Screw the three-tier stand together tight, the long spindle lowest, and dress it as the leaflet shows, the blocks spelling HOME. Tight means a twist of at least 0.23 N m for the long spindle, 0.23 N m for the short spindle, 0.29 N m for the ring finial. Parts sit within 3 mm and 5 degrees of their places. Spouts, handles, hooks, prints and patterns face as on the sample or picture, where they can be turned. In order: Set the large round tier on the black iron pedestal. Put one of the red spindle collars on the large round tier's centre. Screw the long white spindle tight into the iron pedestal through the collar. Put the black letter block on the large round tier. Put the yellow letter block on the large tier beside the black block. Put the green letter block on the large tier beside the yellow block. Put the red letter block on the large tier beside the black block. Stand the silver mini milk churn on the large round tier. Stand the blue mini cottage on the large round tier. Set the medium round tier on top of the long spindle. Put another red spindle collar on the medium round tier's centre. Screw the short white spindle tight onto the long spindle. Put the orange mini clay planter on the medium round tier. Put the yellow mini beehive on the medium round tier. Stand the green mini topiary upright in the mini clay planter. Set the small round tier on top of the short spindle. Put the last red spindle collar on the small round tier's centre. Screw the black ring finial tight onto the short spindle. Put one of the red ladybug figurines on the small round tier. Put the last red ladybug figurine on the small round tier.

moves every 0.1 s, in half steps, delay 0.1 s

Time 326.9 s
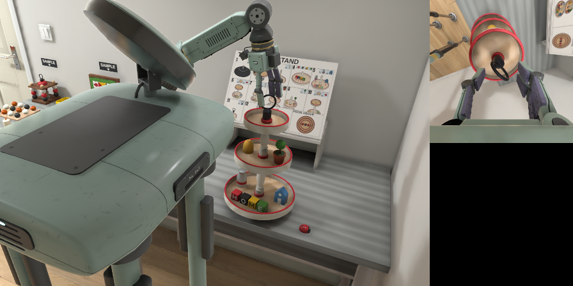C530 R542601500519598500568487572063e458592514

R500500500494466500460
R500500500498488499461
hold
hold
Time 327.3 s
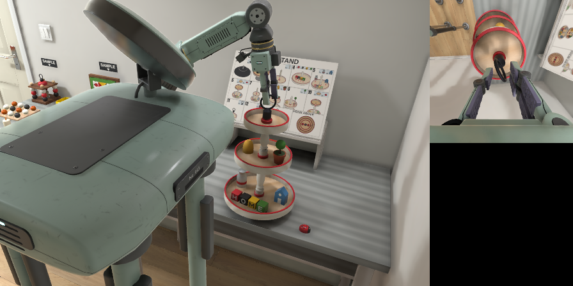C530 R542601500519598500542492590029e457592514

hold
hold
hold
hold
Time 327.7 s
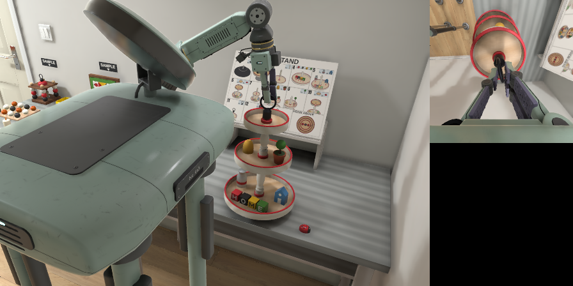C530 R542601500519598500542492590012e457592514

R500500500500504500500
R500500500502510501500
R500500500504518501500
R501500498504526500500
